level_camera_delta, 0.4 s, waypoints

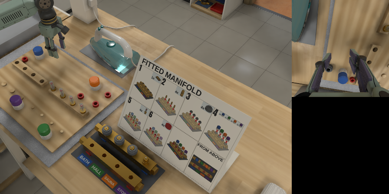R -393 890 1031, 0 100 0, -46 0 -89, 53. Base. Camera 981, -1 76 65, 100 1 0

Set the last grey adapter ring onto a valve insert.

R439528587501445500500
